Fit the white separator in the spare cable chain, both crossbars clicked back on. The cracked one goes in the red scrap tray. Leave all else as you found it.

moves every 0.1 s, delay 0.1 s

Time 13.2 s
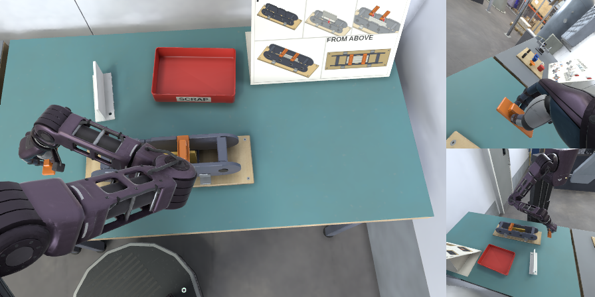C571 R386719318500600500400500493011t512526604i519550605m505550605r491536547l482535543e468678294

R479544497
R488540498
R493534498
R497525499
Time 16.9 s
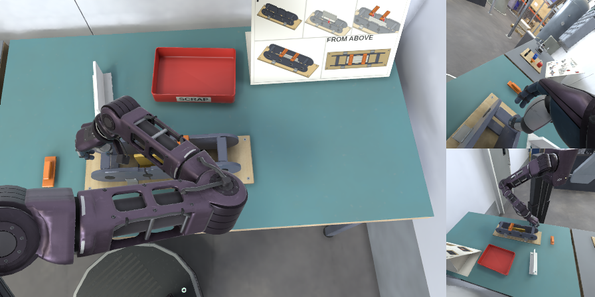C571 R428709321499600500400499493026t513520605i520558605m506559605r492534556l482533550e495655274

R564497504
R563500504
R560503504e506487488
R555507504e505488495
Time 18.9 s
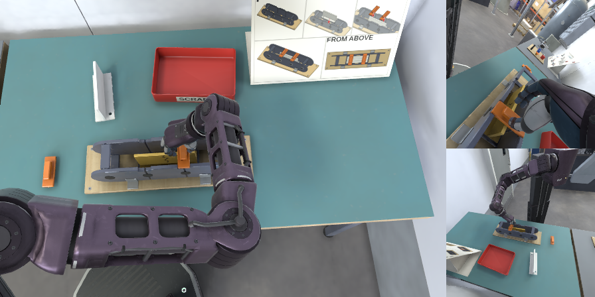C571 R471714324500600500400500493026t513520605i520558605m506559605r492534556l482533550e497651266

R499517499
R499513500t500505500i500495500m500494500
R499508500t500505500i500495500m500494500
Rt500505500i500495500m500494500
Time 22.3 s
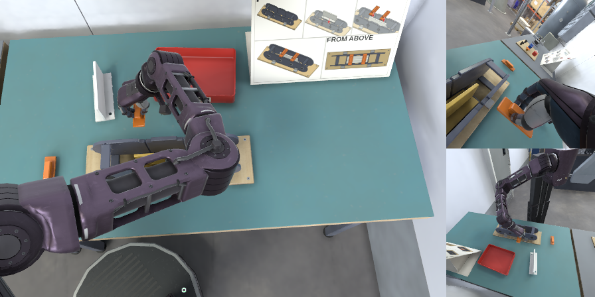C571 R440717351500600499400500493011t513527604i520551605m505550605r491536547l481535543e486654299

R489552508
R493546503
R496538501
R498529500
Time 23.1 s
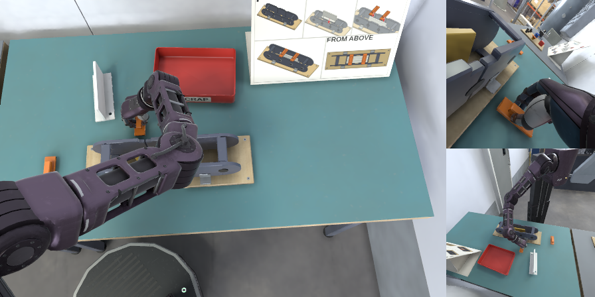C571 R436743354500600500400500493011t512527605i520550605m505550605r491536547l481535543e473668302

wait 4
R500499498
hold
hold
hold
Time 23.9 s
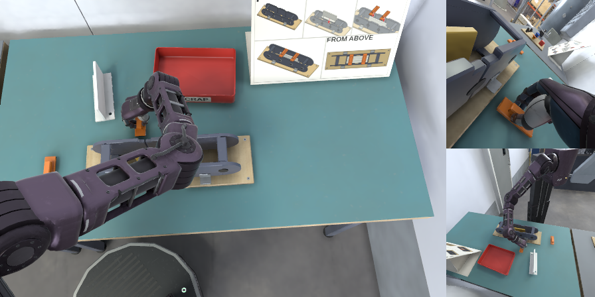C571 R436743354500600500400500493011t512527605i520550605m505550605r491536547l481535543e473668302

Rt501514495i499494498m499493497
R499498500t500505499i500498499m500498499
Rt500499500i500501500m500501500
Rt500497500i500503500m500503500
R500498499t500495500i500505500m500505500
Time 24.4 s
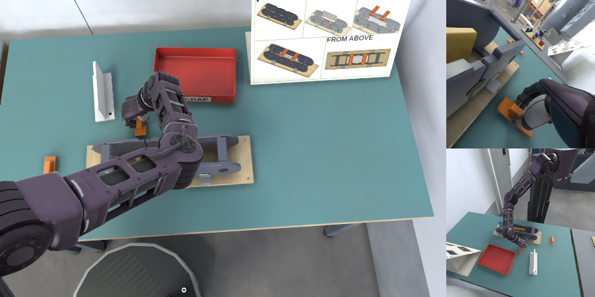C571 R436743354500600500400500493014t512525605i520552605m505552606r491536547l481535543e474668302

R500496499t500493500i500507500m500508500r500498502l500499503
R499489499500502500500t500496500i500505500m500506500r500498505
R499483499500505500500t500502500i500499500m500499500r500500504l501498505
R499478498500510500500r500500503l500499502
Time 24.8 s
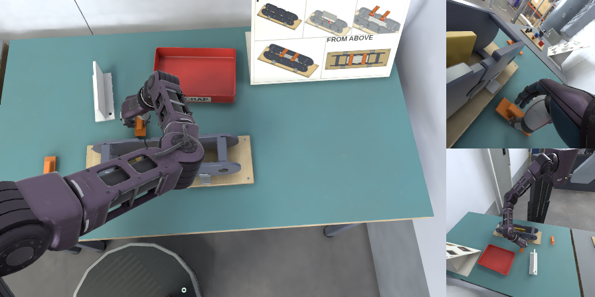C571 R437741354500600500400500494026t512520605i520558605m505559606r491534549l481534545e475667302

R501476497501515501500l501498503e522483489
R501475496501519501500i500499500r500500502l501499502
R502475495501521501500
R503475494501522501500r500500502
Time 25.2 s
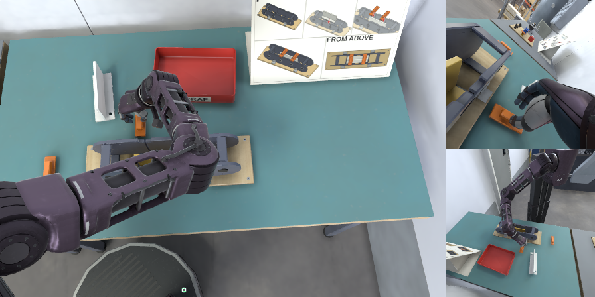C571 R437731353500600501401499514019t512523605i520555605m505555606r491534553l482532549e485659296

R505476492501522502500l500500501
R506477490501522502500r500500501
R507479488500521501500r500500501
R508481487500521501500e513497468
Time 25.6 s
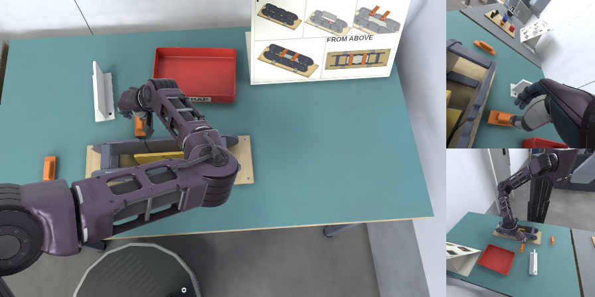C571 R439724351498600503408497538019t512523605i520555605m505555606r491534554l482532549e491654290

R510483485500521501500e506512458
R512485483501522501500e498525449
R512487482501522501500e492528448
R513490481501522501500e489525452
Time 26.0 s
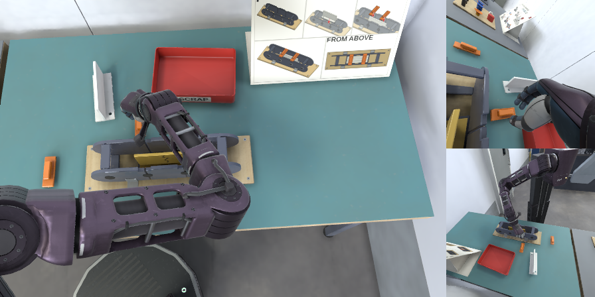C571 R444716345498600504424496565019t512523605i520555605m505555606r491534555l482532550e493659270

R513493481500521501500
R514495480500521500500
R514498480500521500500
R514500480501522500500
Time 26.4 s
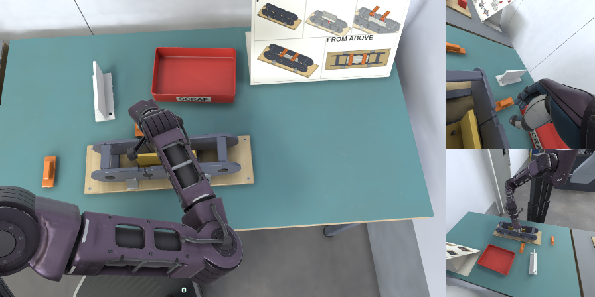C571 R448714339498600505442494581019t512523605i520555605m505555606r491534555l482532550e490664258

R514502480501522501500
R513504481501521501500
R512507482500519501500e480510469
R510508485500518500500e480510475
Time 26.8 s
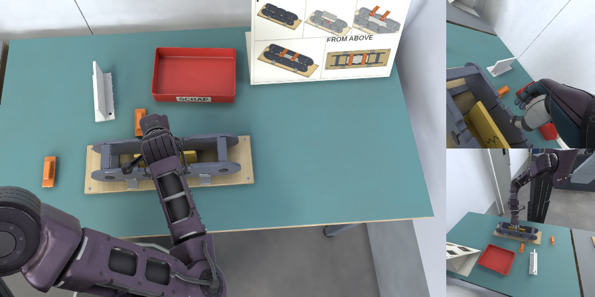C571 R455714330498600507471493595019t512523605i520555605m505555606r491534555l482532550e481670240

R508509488500515500500
R505510492501513500500
R502509496501510500500
R500506498
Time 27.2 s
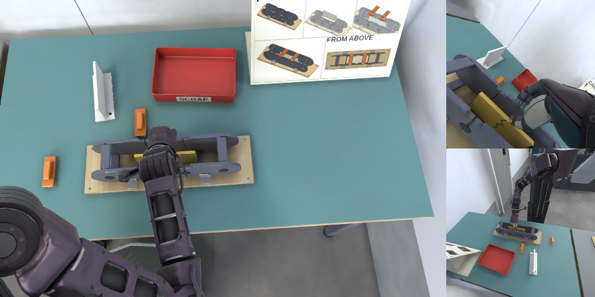C571 R458718326499600508490492599019t512523605i520555605m505555606r491534555l482532550e473674234

hold
hold
hold
hold
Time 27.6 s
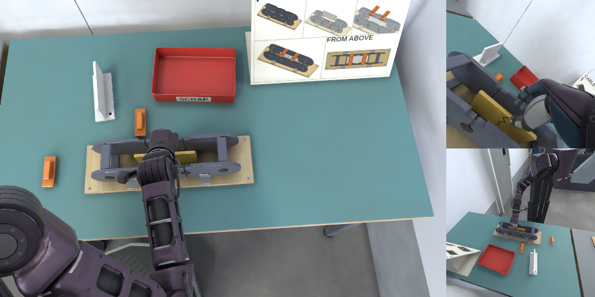C571 R459719326499600508493492599019t512523605i520555605m505555606r491534555l482532550e472674233

hold
R498500500
R498500501
hold
hold
R498500500
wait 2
R499508498
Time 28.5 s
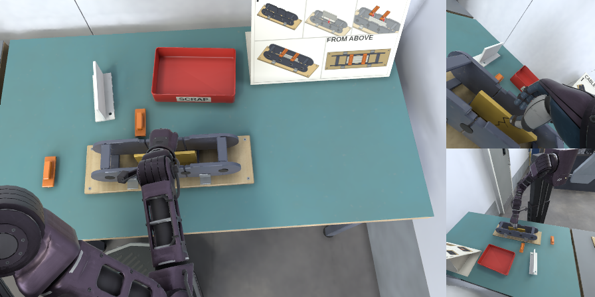C571 R458719326499600508493492599019t512523605i520555605m505555606r491534555l482532550e472675233

R499516497t500506500i500495500m500494500
R498520498
R498516499t500506500i500495500m500494500
R498509500t500506500i500495500m500494500
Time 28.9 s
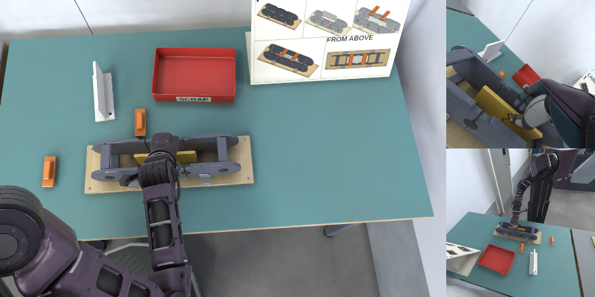C571 R458725325499600508493492599010t512528605i520551605m505550606r491534555l482532550e470676233

Rt500506500i500495500m500499500
Rt500504500i500494500m500500499
Rt501505498i500498499m500496498
Rt501510496i499496498m500493497r500500499l500501499
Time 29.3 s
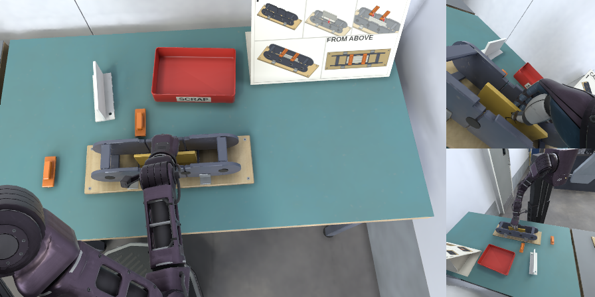C571 R458726325499600508493492599005t512531606i520548606m505549606r491534555l482532550e470676233

Rt502514494i498493496m499491496r500500498l501500498
R498498500
R499495500r500500498l501501498
R499490500r500500498l501500498
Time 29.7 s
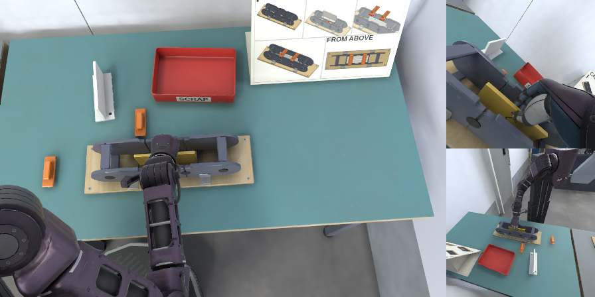C571 R458726325499600508493492599003t512532604i520548605m505548605r491534553l482532548e470676233

R499487500m500493497r500500498
R498483500r500500498l500500498
R498479500
R498475500r500500498l500500498
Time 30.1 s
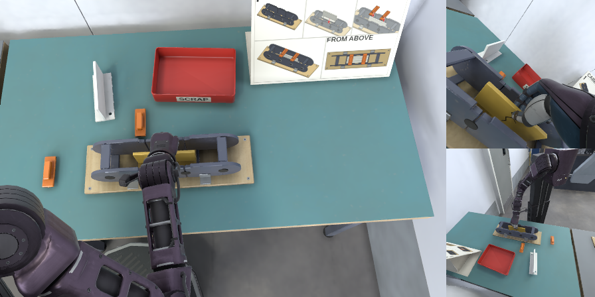C571 R458721325499600508493492599003t512532604i520548605m505548605r491534551l482533546e472674233

R499472500
R499467500r500501498l500501498
R499463500
R499466501
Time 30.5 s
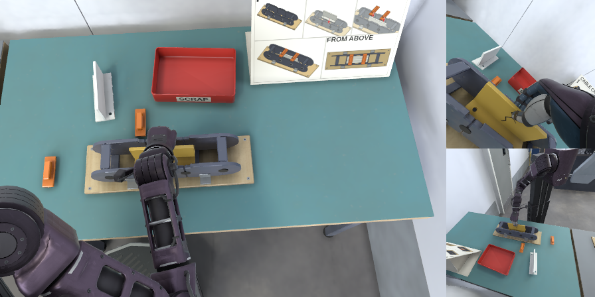C571 R458712325499600508493492599003t512532604i520548605m505547605r492534549l482533544e475672233

R499470504500501500500r500501498l500501499
R501477513
R504482523500501500500
R508489537500502500500
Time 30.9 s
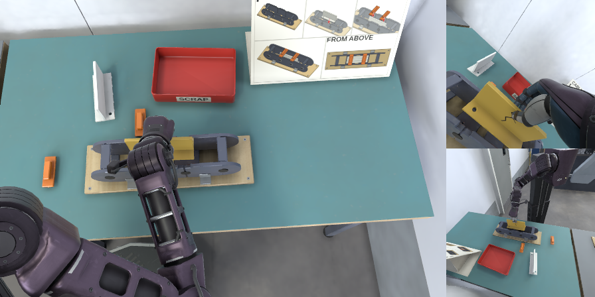C571 R459700328499600508494492599003t512532604i520548605m505547605r492536547l482535543e481669240

R511494548
R512499555500502500500
R513503557500502500500
R513506558500503499500
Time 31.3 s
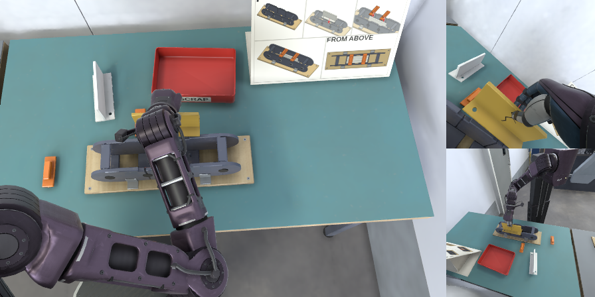C571 R463698345499600508496492600003t512532604i520548605m505547605r492536547l482535542e485670259

R513509558501503499500
R512512557501503499500
R513514555501503500500
R512516552
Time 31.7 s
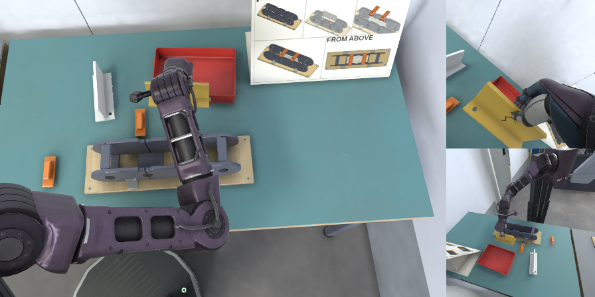C571 R468701365500600508499492600003t512532604i520548605m505547605r492536547l482535542e485670274

R511518548501502500500
R509520541501502499500
R508520533501502499500
R505520522
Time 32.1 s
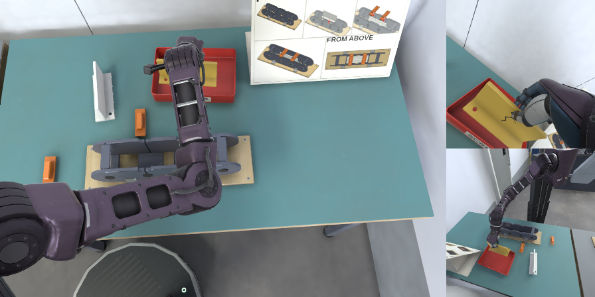C571 R473709385499600508502492600003t513532604i520548605m505547605r492536547l482535542e480668293

R502518514501501499500
R500513506
hold
R499501499500500500500
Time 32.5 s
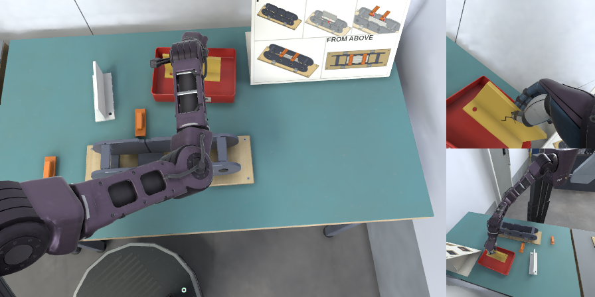C571 R475715390500600508503492600003t513532604i520548605m505547605r492536547l482535542e477668296

hold
hold
R497506500499500498500
R496514500498500497500
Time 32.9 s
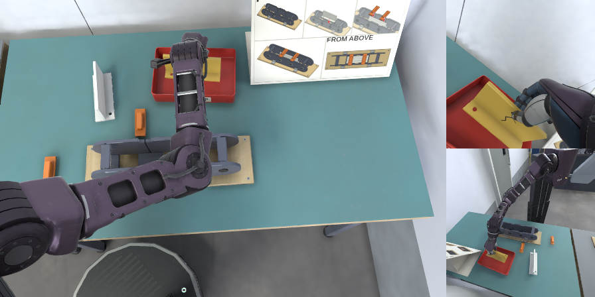C571 R475715390500600508503492600003t513532604i520548605m505547605r492536547l482535542e477669297

R496522500
R498526500
R498524499500500499500
R499520499
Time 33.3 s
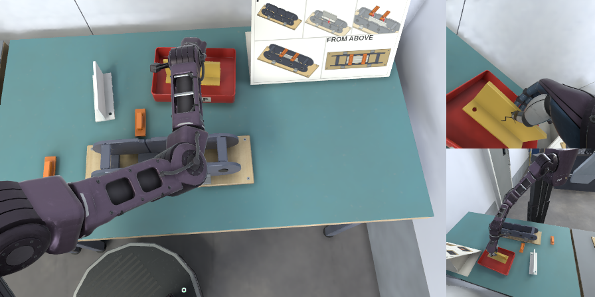C571 R474724391503600506503494600003t513532604i520548605m505547605r492536547l482535542e473671298

R499515499
R499510499
R499505499
Rt501514495
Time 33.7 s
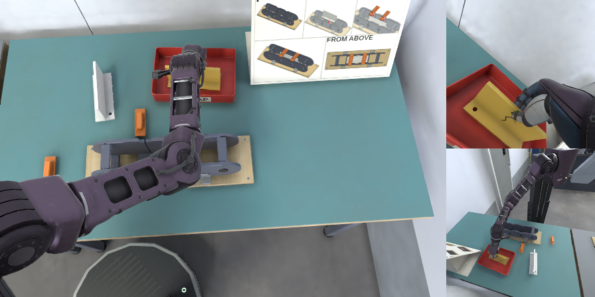C571 R474730391503600506503494600003t513532604i520548605m505547605r492536547l482535542e471672299

hold
R499499499
hold
Rt500507498i499497499m500497499
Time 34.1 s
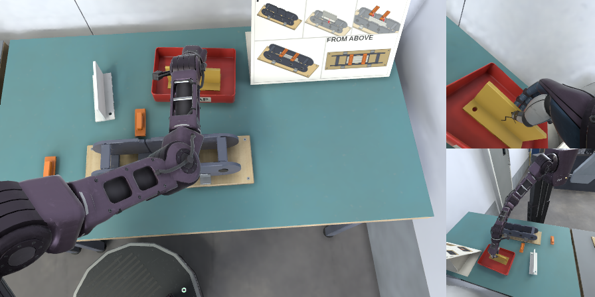C571 R474730391503600506503494600003t512532604i520548605m505547605r492536547l482535542e471672299

Rt501500500i500500501m500499500
R499498499t500498500i500502500m500502500
R499497499t500496500i500504500m500504500
Rt500493499i500508499m500508499r500500501l500500501
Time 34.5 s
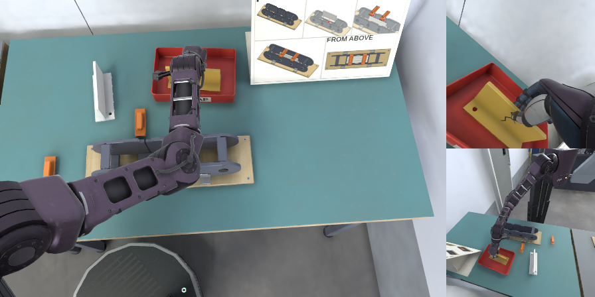C571 R474730391503600506503494600007t513529605i520549606m505549606r492536547l482535542e471672299

R499497499i500506500r500498505l500499502
R499493499m500504500r500499504l501498505
R498484499500499500500t500498500l500499503
R495478499500495500500t500499500i500501500m500501500r500498503l500500502
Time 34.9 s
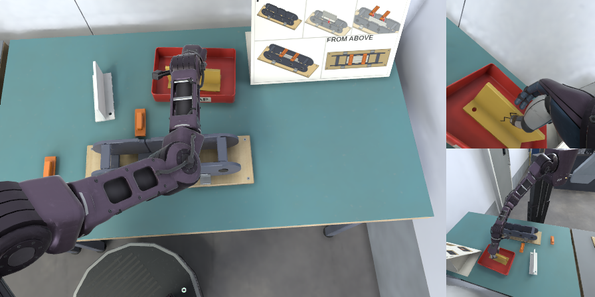C571 R474728390503600506503494600020t512523604i520556605m505556605r492534551l482533546e473672299

R490477498500489500500r500498503l500500501
R484480497500484501500
R477484495500481501500l500500501
R473487495500479501500r500501501l500500501
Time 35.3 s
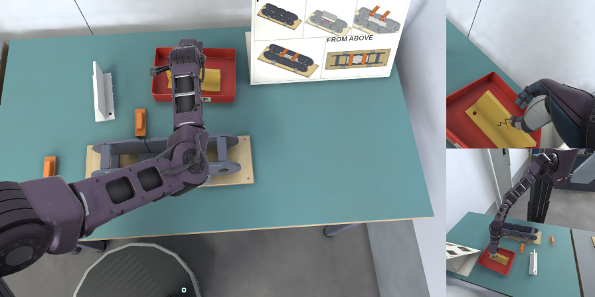C571 R470720390502600507489494599021t512523604i520556605m505557605r492532554l482533547e477668298

R470490494500478500500l500500501
R470492494500478500500r500501501l501500501
R469493494500479501500l501500501
R469495494499479501500l500500501
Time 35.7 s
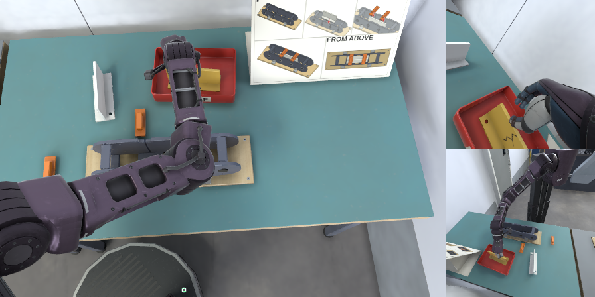C571 R461717388501600507465493593021t512523604i520556605m505557605r492533555l482533548e479666298

R469496495499479501500r500500501l500500501
R469497495500479501500l500500501
R470498494500479501500
R469498494500479501500
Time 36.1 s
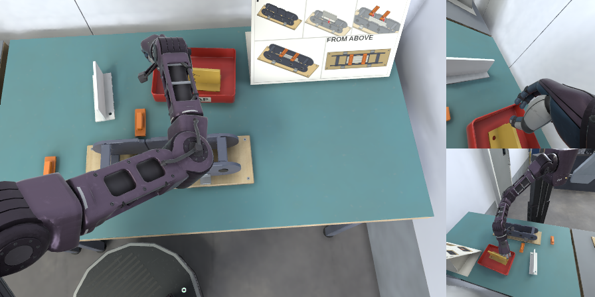C571 R448716386497600506438493578021t512523604i520556605m505557605r492533556l482533549e477664302

R469498494500479500500
R470499495500479500500
R470501494499479500500
R469501494499479501500
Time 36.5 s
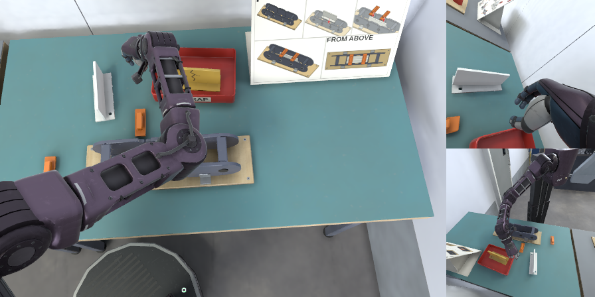C571 R437715384496600505419494558021t512523604i520556605m505557605r492534556l482533550e473664307

R469502494499479501500
R469502494500479501500
R470504494500479501500
R470505494500479500500
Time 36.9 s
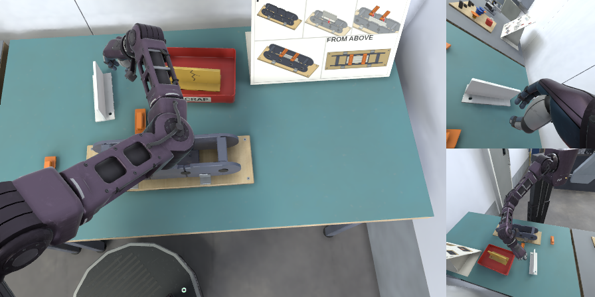C571 R427716382494600503408493538021t512523604i520556605m505557605r492534556l482533550e468665311

R470505495500479500500
R471506495500479500500
R472508495500480501500e474497518
R476510495500482501500e476494518
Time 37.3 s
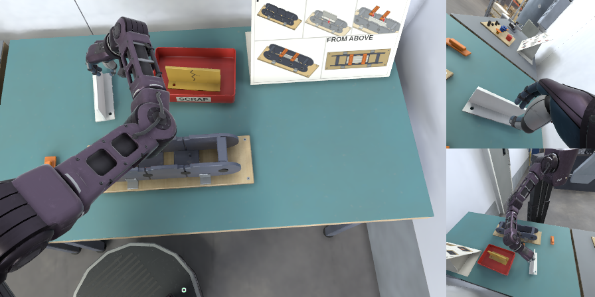C571 R415719381493600501401493507021t512523604i520556605m505557605r492534556l482533550e456666319

R480511495500484500500e477493517
R485511496500487500500e478494515
R490511497500489500500
R496508498500493500500
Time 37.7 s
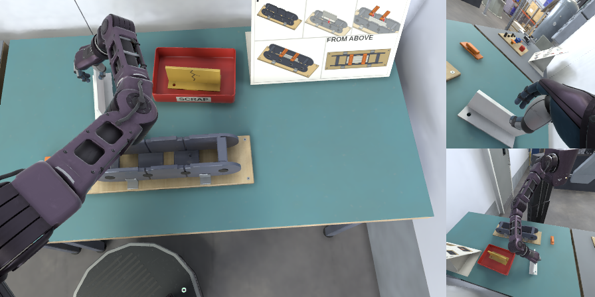C571 R408723379492600500401492489021t512523604i520556605m505557605r492534556l482533550e450664323

hold
hold
R499499499
hold
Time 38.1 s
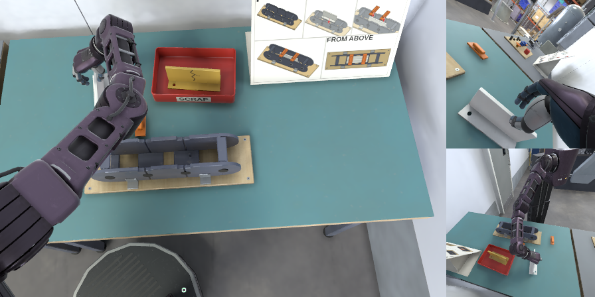C571 R407725379492600499402492483021t512523604i520556605m505557605r492534556l482533550e446663325

R499499499
hold
hold
R501499498
R502499497
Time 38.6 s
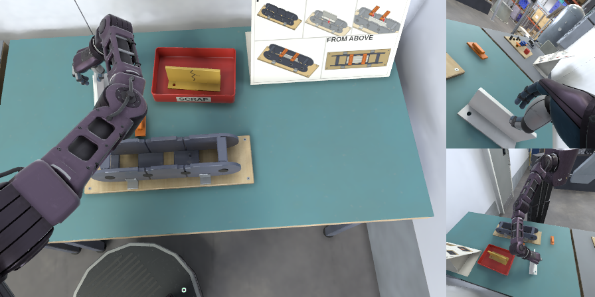C571 R407725379492600499402492483021t512523604i520556605m505557605r492534556l482533550e446663325

hold
hold
hold
R498507498
R497514498t500504500i500495500m500495500e490499504
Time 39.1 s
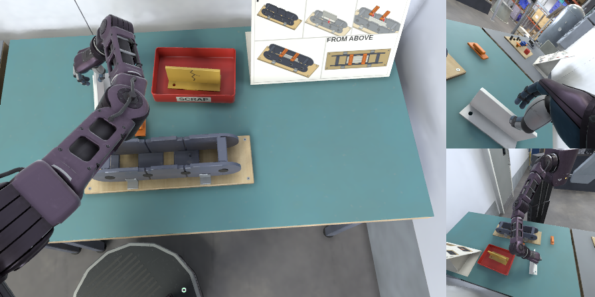C571 R407725379492600499402492483021t512523604i520556605m505557605r492534556l482533550e447664325

R497516498
R499512499i500495500m500495500
R500507499t500503500i500495500m500495500
Ri500495500m500495500
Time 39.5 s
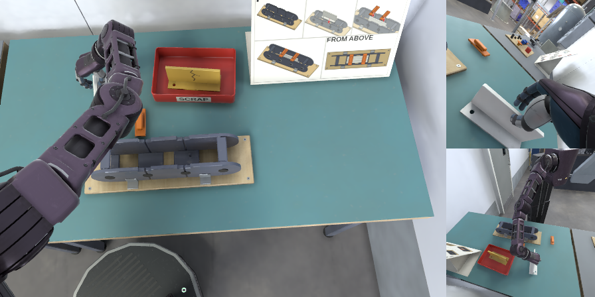C571 R407730379492600499402492483013t513526604i520552605m505552605r492534556l482533550e443664326

Rt500503501i500495500m500495500
Rt500503501i500495500m500495500
Rt500504500i500494500m500495500
Rt500503499i499498499m500498499
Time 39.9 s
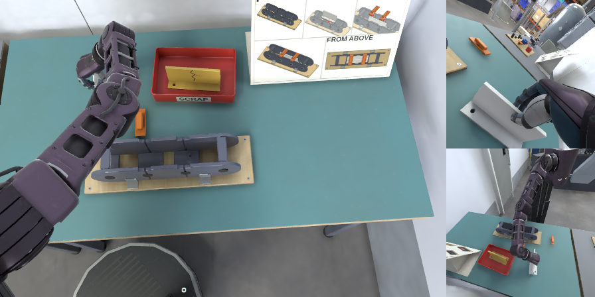C571 R407731379492600499402492483006t513528605i520547606m506547606r492534556l482533550e442664326

R500497498t501509497i499496498m499497498r500500498l500500499
R500495498500501500500t501514495i498495497m499495497l500500498
R500490499500503500500t502514495m499494497r500500497l501500498
R500485498500506500500t502515495i498493497m500493496l501501498
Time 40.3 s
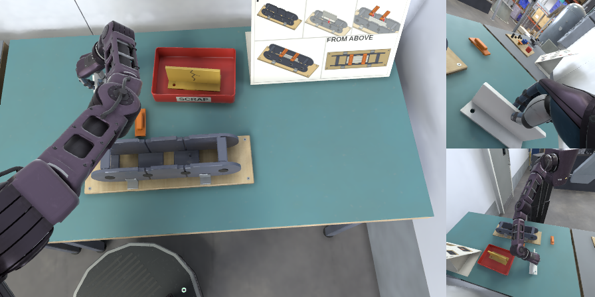C571 R407730379492600499402492484004t513530604i520546606m505546606r492533554l482533548e444664325

R502477496500510500500i499492497r500500498l501501498
R505471493500514500500t501514495r500500498l500500498
R510466488500518501500m499493497r500500498l500500498
R514465484500520501500
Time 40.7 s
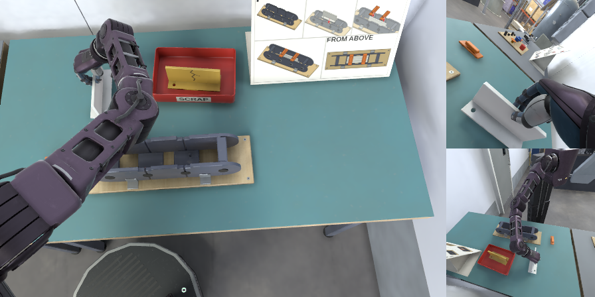C571 R408722378493600500400493498003t513530604i521545605m506546605r492533552l482534546e459662320

R517466480500521501500r500500498l500500498e557466481
R519468478500521500500e552457483
R519472475500521500500e545460480
R518475474499520501500r500501498l500501499e537476473
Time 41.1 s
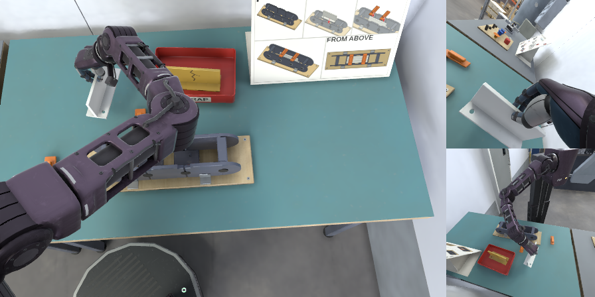C571 R415709371493600503403493525003t513530604i521545605m505546605r492533549l482534544e479648313

R520478472499520501500e532493463
R524480472499521500500e528505456
R527481472499522500500e525508452
R528483471499522500500e519516449
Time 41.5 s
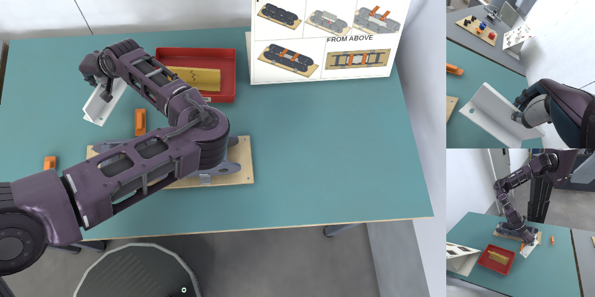C571 R423701361493600504413491549003t512530604i521545605m505546606r492534548l482535543e490647298

R529485471500521499500t502514495r499501499e511526444
R529488470500522499500e503534441
R528490470499522499500e499529444
R528492470499522500500e495526446
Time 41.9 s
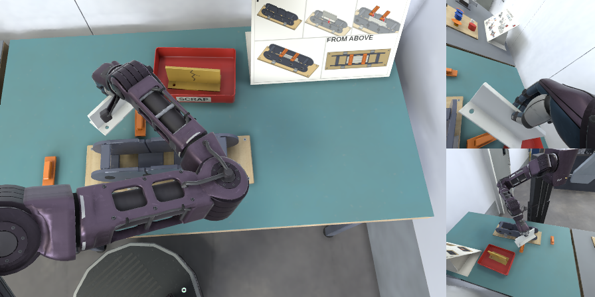C571 R434695351494600507430491571003t513530604i521545605m505546606r491535547l482535543e493657277

R529494469499522499500e490524446
R529497469499522499500e488520447
R527500469498521500500e489513450
R527502469498521500500
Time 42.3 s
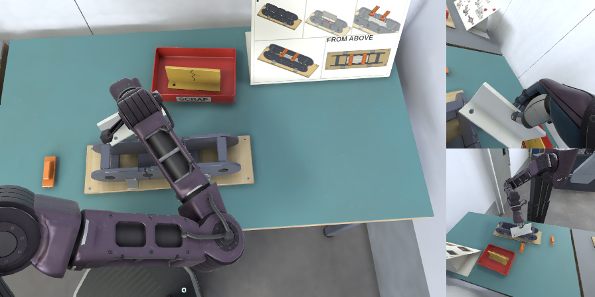C571 R443692341496600508450491586003t513530604i521545605m505546606r491535547l482535543e491663261

R527506470499521500500
R525509472499520499500
R520513477499518500500
R514516482499515500500
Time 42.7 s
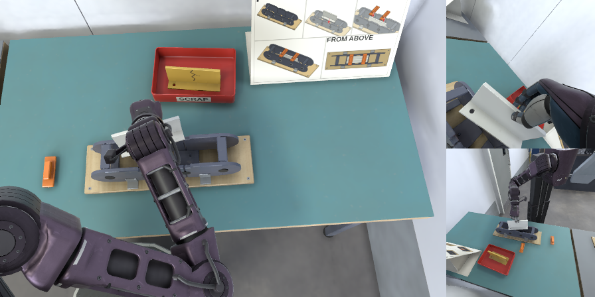C571 R454694330498600508475491596003t513530604i521545605m505546606r491535547l482535543e486665243

R508518490500512500500
R503517495500509499500
R500511499
R499505499
